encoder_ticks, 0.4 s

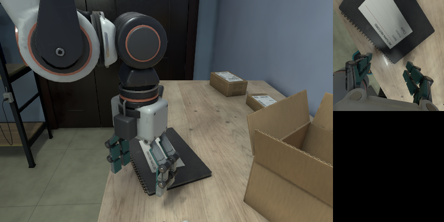R joints 85 27 159 0 90 -38, 70 -426 47, 0 0 -100, -73 -69 0, 96. Torso joints 139. Camera -274 -381 356, 86 -23 -45, -25 -97 2
3013,2353,3856,2050,3070,1613,96,139

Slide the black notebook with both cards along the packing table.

3011,2357,3860,2049,3070,1612,96,139
